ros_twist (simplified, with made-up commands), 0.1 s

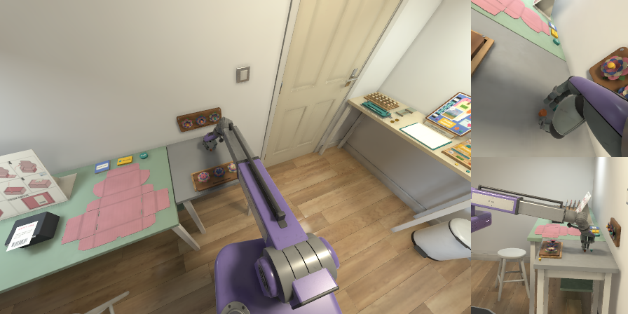R 776 216 32, 0 0 -100, 26 97 0, 26, tips 15 27 122, 24 68 123, 6 68 123, -9 31 78, -18 32 70. Base. Camera 32 160 816, 63 -10 -77, -15 -99 0

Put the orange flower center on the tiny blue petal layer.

twist: {linear: {x: -0.001, y: 0.000, z: -0.029}, angular: {x: 0.00, y: 0.00, z: 0.00}}
gripper: {position: 0.022}
thumb: {thumb_x: 0.000, thumb_y: 0.047, thumb_z: 0.003}
index: {index_x: 0.000, index_y: -0.010, index_z: 0.002}
middle: {middle_x: 0.000, middle_y: -0.032, middle_z: -0.001}
ring: {ring_x: 0.000, ring_y: 0.000, ring_z: 0.000}
little: {little_x: 0.000, little_y: 0.000, little_z: 0.000}
cmd_vel: {linear: {x: 0.000, y: 0.000}, angular: {z: 0.00}}
